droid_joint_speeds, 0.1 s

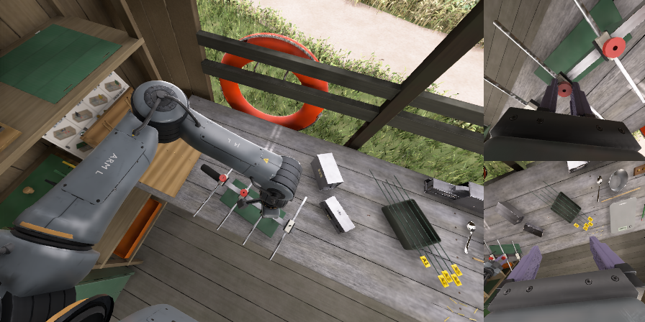R joints 136 12 130 63 69 61 26, 539 -524 488, 2 1 -100, -10 -100 -1, 94. L joints 88 9 -111 102 -70 -6 115, 383 3 124, 0 0 -100, 92 39 0, 26. Torso joints 590. Base. Camera 217 25 802, 40 18 -90, 40 -91 0

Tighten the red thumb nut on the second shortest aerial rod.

[-0.03, -0.02, -0.03, 0.03, -0.01, -0.06, -0.02, 0.00, 0.15, -0.08, -0.24, -0.01, 0.25, 0.10, -1.99, 0.83, 0.018, 0.000, 0.000, 0.00]
